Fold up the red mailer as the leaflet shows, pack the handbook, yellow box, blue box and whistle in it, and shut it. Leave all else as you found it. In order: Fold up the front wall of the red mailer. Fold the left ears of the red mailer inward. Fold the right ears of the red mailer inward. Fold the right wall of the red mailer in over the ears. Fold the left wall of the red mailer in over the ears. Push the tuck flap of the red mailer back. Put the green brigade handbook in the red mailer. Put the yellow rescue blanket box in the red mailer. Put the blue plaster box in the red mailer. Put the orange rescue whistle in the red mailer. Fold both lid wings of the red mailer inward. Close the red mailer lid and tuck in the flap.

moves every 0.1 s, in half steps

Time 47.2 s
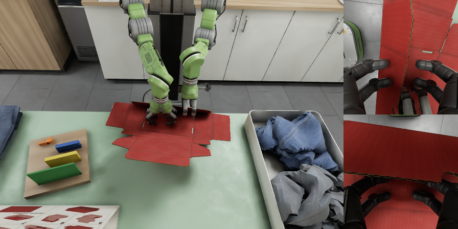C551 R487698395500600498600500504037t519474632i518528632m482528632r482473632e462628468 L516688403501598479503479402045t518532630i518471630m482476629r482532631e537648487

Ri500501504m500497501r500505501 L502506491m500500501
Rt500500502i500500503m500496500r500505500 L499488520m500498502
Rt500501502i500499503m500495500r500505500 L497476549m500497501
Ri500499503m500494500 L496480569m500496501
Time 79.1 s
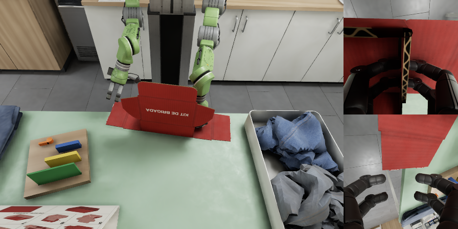C551 R429684419463586466504465407048t518468631i518532630m482532630r482468630e446638516 L524698393497599483599501487000t519508628i518495628m482494630r482508631e539640479

R491506508493516502500
hold
hold
hold
hold
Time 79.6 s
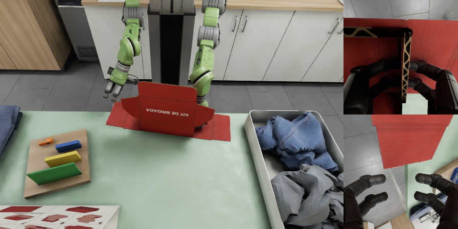C551 R428685419459585466498462408048t518468631i518532630m482532630r482468630e446638517 L524698393497599483599501487000t519508628i518495628m482494630r482508631e539640479

R500498503
R501496506
R502496507
hold
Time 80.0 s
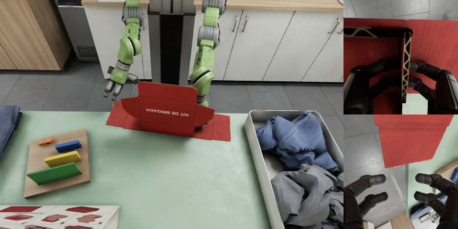C551 R428684420459585466498462408048t518468631i518532630m482532630r482468630e446638518 L524698393497599483599501487000t519508628i518495628m482494630r482508631e539640479

hold
L501516508
L501508506500500500500
L500500503
L500498510499494502500
